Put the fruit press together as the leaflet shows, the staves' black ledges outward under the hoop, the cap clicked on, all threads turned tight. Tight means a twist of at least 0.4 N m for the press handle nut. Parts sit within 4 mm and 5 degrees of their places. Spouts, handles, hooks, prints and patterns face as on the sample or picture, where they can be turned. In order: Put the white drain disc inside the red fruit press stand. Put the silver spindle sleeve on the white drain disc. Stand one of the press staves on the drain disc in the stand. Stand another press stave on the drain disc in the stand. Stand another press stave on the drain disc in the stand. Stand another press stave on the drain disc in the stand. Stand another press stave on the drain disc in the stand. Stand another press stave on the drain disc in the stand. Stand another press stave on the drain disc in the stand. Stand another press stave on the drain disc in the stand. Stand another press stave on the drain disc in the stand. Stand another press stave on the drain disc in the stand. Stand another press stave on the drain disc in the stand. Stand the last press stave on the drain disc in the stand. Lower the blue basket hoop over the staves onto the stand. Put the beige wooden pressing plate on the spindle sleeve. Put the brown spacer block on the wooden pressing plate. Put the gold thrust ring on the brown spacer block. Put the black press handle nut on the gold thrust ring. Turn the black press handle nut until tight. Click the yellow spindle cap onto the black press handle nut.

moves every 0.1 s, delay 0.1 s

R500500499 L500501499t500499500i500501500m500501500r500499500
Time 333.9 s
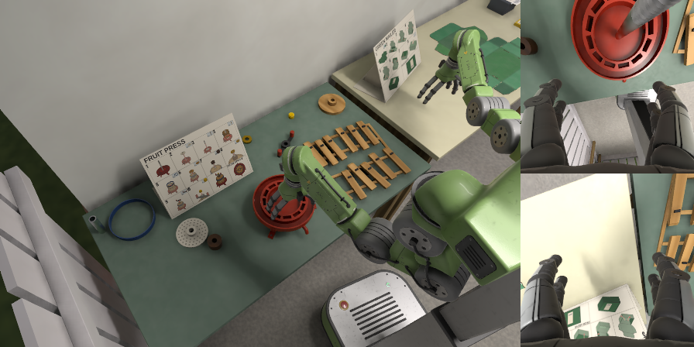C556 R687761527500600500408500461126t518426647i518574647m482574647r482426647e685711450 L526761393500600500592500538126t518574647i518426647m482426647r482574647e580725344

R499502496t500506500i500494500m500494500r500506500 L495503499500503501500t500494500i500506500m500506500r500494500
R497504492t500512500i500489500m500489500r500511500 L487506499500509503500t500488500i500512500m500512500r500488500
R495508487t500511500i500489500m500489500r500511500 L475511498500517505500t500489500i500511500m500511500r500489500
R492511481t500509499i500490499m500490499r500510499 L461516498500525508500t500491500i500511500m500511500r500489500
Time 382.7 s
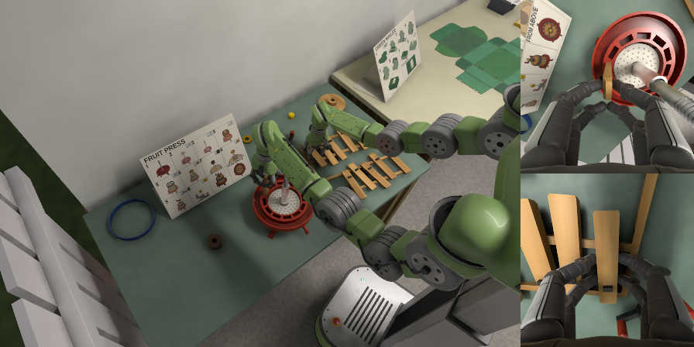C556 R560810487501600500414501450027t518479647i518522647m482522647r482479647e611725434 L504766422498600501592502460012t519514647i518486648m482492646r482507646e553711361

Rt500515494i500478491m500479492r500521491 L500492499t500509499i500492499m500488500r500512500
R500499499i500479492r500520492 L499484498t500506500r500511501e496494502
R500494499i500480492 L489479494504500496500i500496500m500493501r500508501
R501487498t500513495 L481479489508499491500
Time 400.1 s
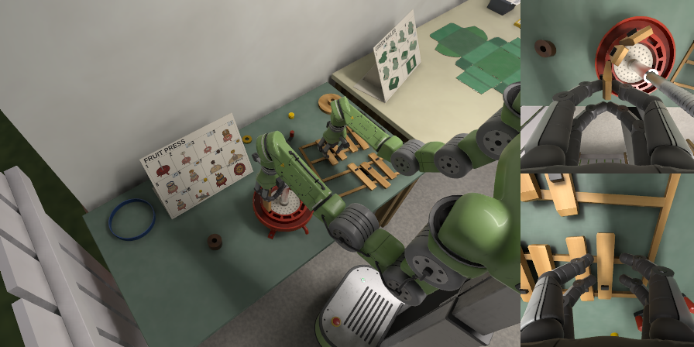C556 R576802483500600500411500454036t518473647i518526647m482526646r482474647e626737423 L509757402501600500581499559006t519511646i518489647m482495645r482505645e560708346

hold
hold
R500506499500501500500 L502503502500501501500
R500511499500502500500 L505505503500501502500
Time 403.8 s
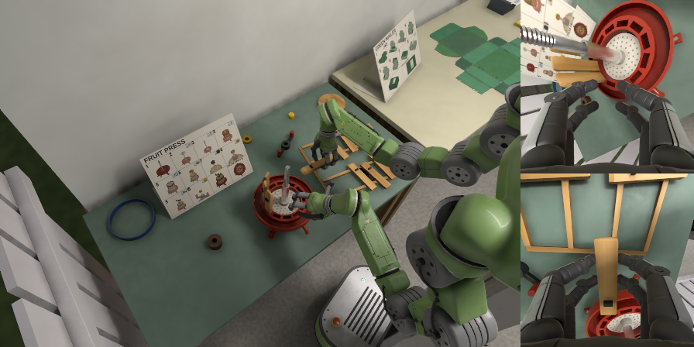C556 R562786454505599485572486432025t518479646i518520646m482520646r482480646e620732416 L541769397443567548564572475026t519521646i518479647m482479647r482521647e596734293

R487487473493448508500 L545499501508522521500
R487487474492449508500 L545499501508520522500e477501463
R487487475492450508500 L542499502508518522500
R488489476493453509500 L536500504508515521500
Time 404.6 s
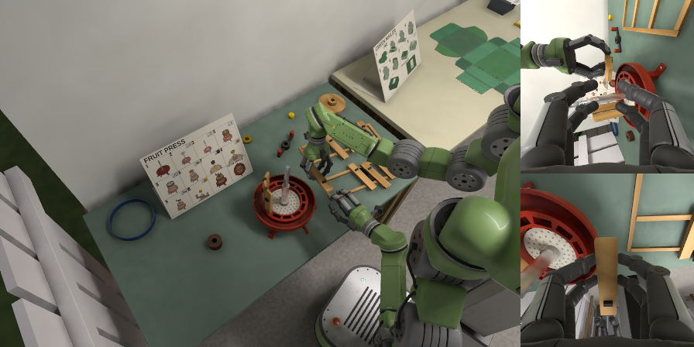C556 R552776435508597476588504547025t518479646i518520646m482520646r482480646e614723412 L566768403446526580509596474026t519521646i518479647m482479647r482521647e584737280

R499499496498493502500 L497503506
hold
hold
hold
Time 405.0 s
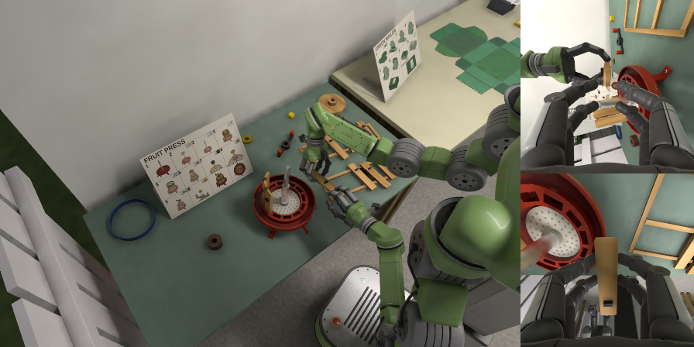C556 R552775434508596475583508555025t518479646i518520646m482520646r482480646e614722412 L564768406446526580509596474026t519521646i518479647m482479647r482521647e585738281

hold
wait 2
L502501500
hold
hold
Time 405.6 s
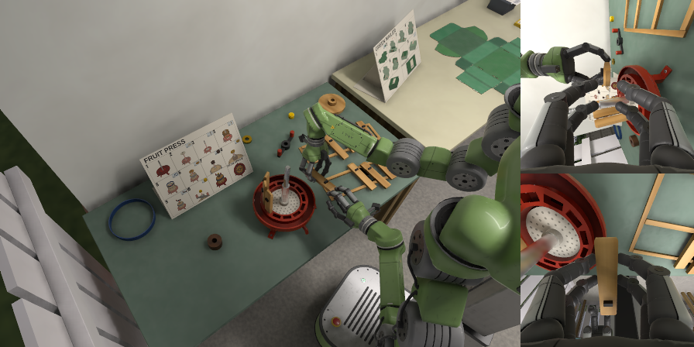C556 R552775434508596475583508555025t518479646i518520646m482520646r482480646e614722412 L565768406446526580509596474026t519521646i518479647m482479647r482521647e585738281

hold
L498502504500500501500t500495500i500506499m500505500r500495500
L496503509
L494504513t500495500i500506500m500505500r500495500
L493504514500499500500t500495500i500505500m500505500r500495500
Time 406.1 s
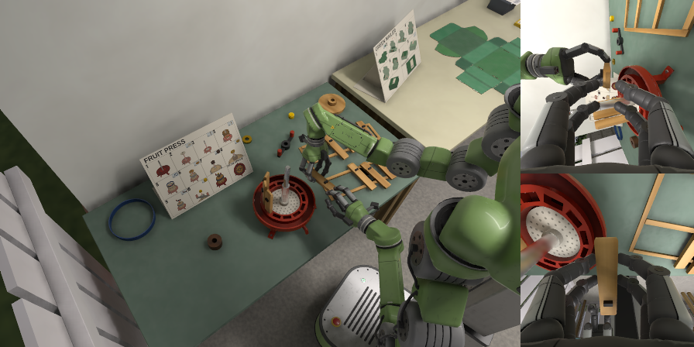C556 R552775434508596475583507555025t518479646i518520646m482520646r482480646e614722412 L563769408446526580508596474018t519517646i518483646m482483647r482517647e587739284

L494504512t500495500i500505500m500505500r500495500
L497504508500499500500t500495500i500505500m500505500r500495500
L499502504t499500500i500502500m500505500r500495500
Lt500501500i500500499m500505500r500495500
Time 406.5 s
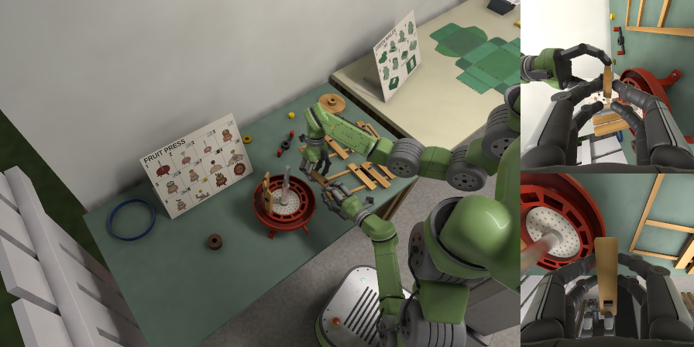C556 R552775434508596475583508555025t518479646i518520646m482520646r482480646e614722412 L561770413445526579508596474010t518513647i518487647m482489647r482511647e588741288

Lm500505500r500495500
Lm500505500r500495500
Lt500495498i500506498m500505498r500495498
Lt500488495i500516494m500514492r500486492
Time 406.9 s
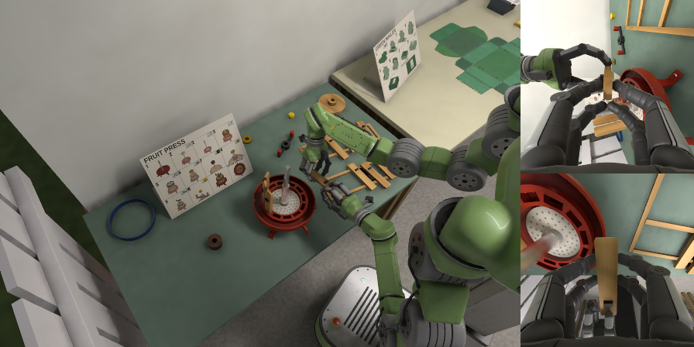C556 R552775434508596474583508555025t518479646i518520646m482520646r482480646e614722412 L561770413445526579508596474010t519513647i518487646m482493647r482507647e588741288

Lt500482491i500524488m500522486r500478486
Lt500482491i500525487m500523486r500477486
hold
L501501499
Rt500510496i500485494m500485494r500514495
Rt500503499i500495499m500495499r500505499
R501500499t500499500i500501500m500501500r500499500 L502501498
Rt500499500i500501500m500501500r500499500
Rt500498500i500502500m500502500r500499500
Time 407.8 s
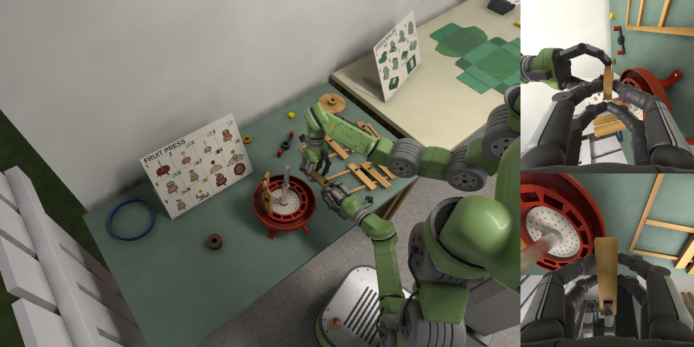C556 R552775434508596474583508555029t518478647i518522647m482522647r482478647e614722412 L561770413445526579508596474006t519512646i518489646m482495645r482505645e588741288

R501501500t500498500i500502500m500502500r500498500
R501500500t500497500i500503500m500503500r500497500 L501501499
R500493502t500498500 L504503494500500499500
R501486504501502500500i500502500 L508504488500498496500
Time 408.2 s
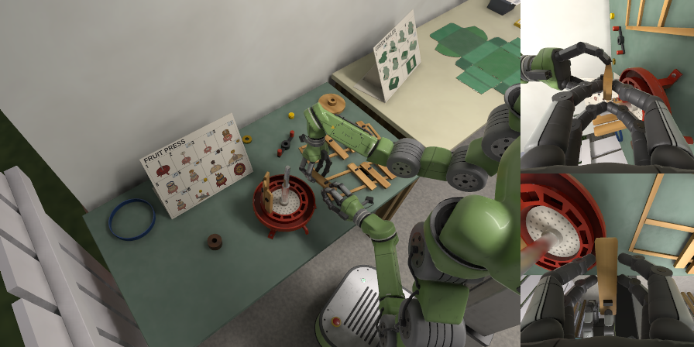C556 R552775434508596474583508555034t518475647i518524647m482525647r482475647e614721412 L561770413445526579508596474006t519511646i518489646m482495645r482505645e588741287

R508487508503514497500m500501500 L511497483499494488500
R517493511504527494500r500499500e511491500 L512487482498489479500e495494496
R525503512506539492500 L510482483496485473500e496491503
R531513511508546490500t500499500 L506480486495482471500
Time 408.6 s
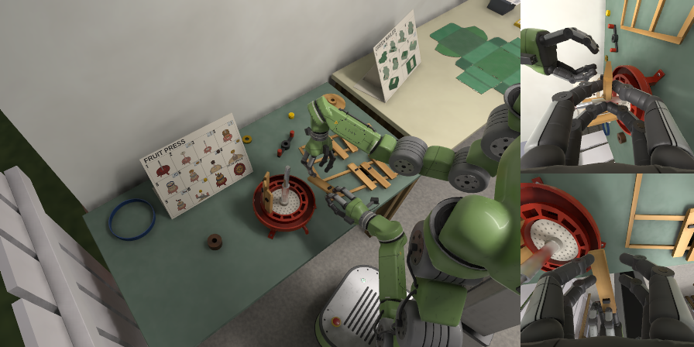C556 R558770439507597478598498521035t518474647i518526647m482526647r482474647e619720412 L565767404444545570539589475006t519511646i518489646m482495645r482505645e585738285

R533518510508549490500 L498480490493480472500
R532519510507550491500 L489482494491480473500
R532519511507551492500 L479484497491478474500
R532519511507551493500 L472486498492476475500
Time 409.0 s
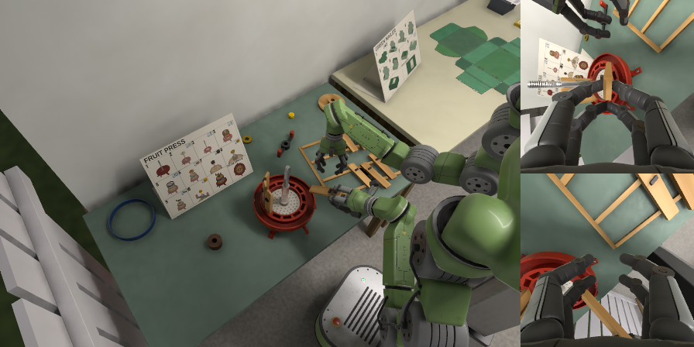C556 R572778443505599484584487448036t518473647i518526647m482526647r482474647e630730408 L561760400450574546577562483006t519511646i518489646m482495645r482505645e591736297

R532518511507551494500 L466488498495473475500
R532518510507551494500 L462490497498469475500
R532518510506550495500 L461493495500466476500
R532519510506550496500 L460495494501463477500
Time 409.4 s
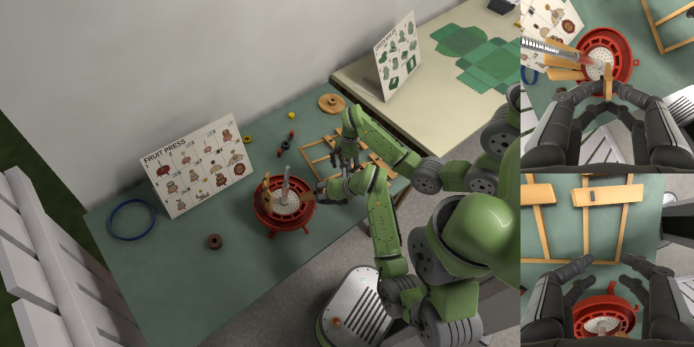C556 R584784448504599490532489406036t518473647i518526647m482526647r482474647e639739403 L547756399464590526593533514006t519511646i518489646m482495645r482505645e589731317

R532519510506551497500 L459496494501461478500
R532518509506551498500 L460496494500461480500
R531517509505549498500 L462497494498462483500
R529517509505546499500 L465499494497464485500
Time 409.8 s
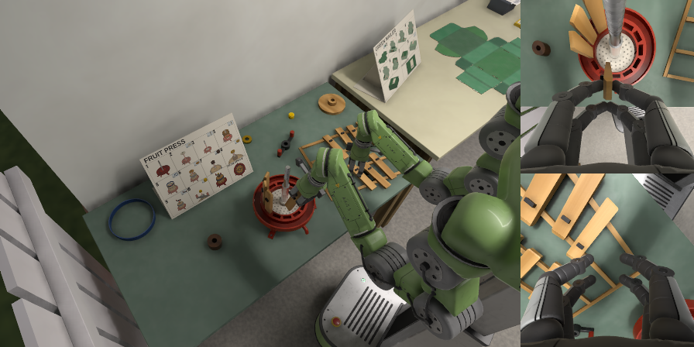C556 R598792452502600496458497409036t518473647i518526647m482526647r482474647e648744397 L530754397485598510576505565006t519511646i518489646m482495645r482505645e578719332

R524518507504539500500 L472501496496469488500
R519518505503530500500 L479503498496476492500
R511517503502517500500 L489506502497486496500
R504515501501506500500 L498509505499494498500
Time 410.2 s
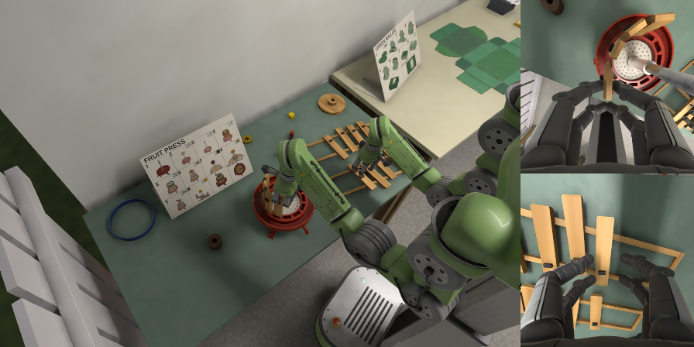C556 R608800456501600500417501444036t518473647i518526647m482526647r482474647e652746392 L519755396500600501542500591006t519511646i518489646m482495645r482505645e568711339

R501509499 L501507504500498500500
hold
hold
hold
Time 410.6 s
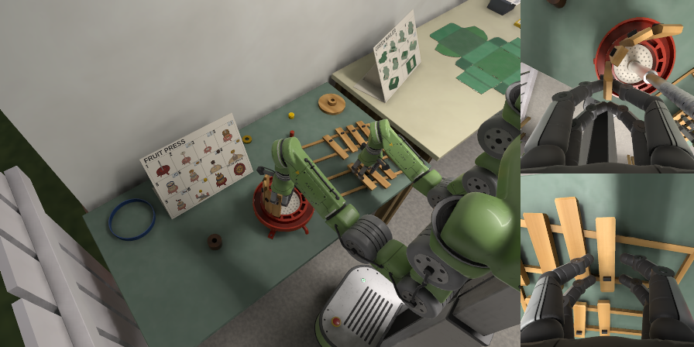C556 R608802456501600500417501445036t518473647i518526647m482526647r482474647e652747392 L519757397500600500540500592006t519511646i518489646m482495645r482505645e568711340

L501501499
hold
R501504500e499507501 L501502501
R501509500 L503504504
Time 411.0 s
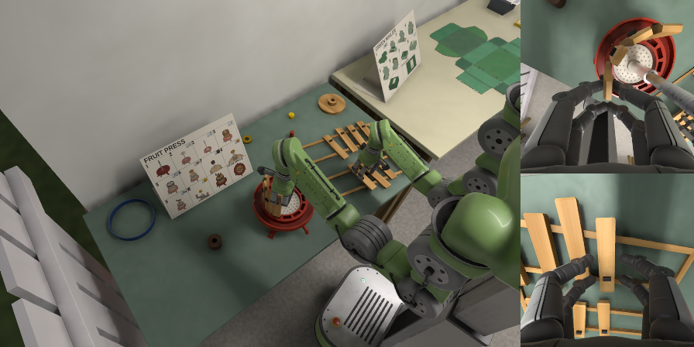C556 R608803456501600501417501444036t518473647i518526647m482526647r482474647e652748392 L519757398500600500540500592006t519511646i518489646m482495645r482505645e568712340

R501513500 L503505504499500500500
R500515500 L502505502e500493502
R500517499 L501508500e501493500
R501514499 L501508499e501496499
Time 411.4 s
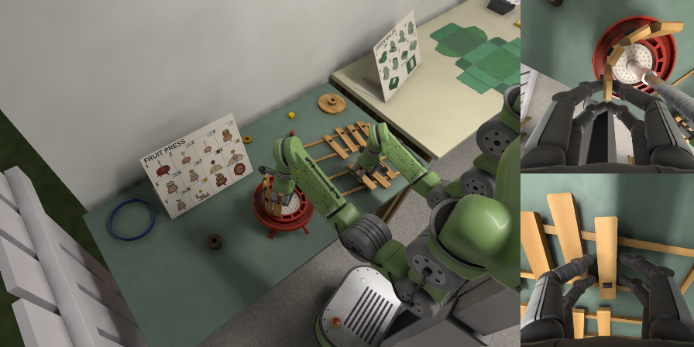C556 R608809456501600500417501444036t518473647i518526647m482526647r482474647e652749392 L520759399500600499540501592006t519511646i518489646m482495645r482505645e568712341

R501509499 L500509499e500498499
L500509499e500498499
L501508498
L501507498500500500500
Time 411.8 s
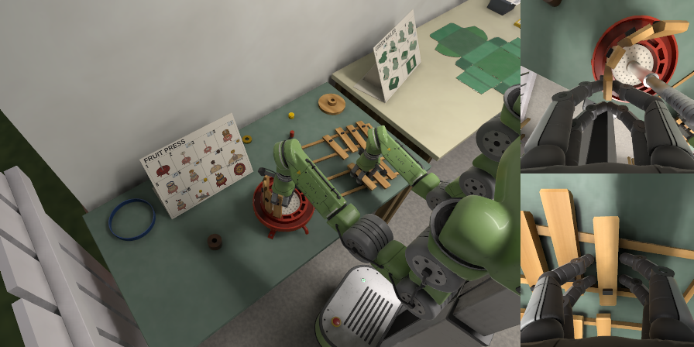C556 R608811456501600500417501444036t518473647i518526647m482526647r482474647e652750392 L519761399499600500540500592006t519511646i518489645m482495645r482505645e569711340

L501507498
hold
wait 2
L502501498
L502495497
